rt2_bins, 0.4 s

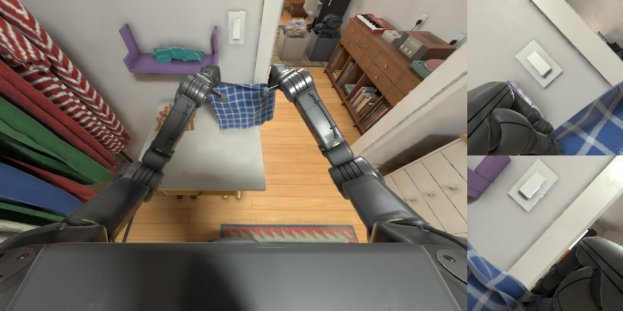R 699 -126 1105, 52 6 -85, 85 9 52, 0, tips 12 31 105, 18 41 105, 4 40 106, -11 38 102, -24 40 92. L 696 82 1106, 60 -13 -79, -77 17 -61, 0, tips 12 -34 106, 17 -44 106, 3 -40 107, -11 -38 102, -23 -40 92. Base. Head 0 57. Camera 124 26 1466, 54 -1 -84, 0 -100 2

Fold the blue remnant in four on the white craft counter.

0 148 134 128 128 128 128 255 128 128 128 128 128 128 128 128 128 128 128 128 128 128 128 148 134 127 128 128 128 255 128 128 128 128 128 128 128 128 128 128 128 128 128 128 128 108 123 128 128 128
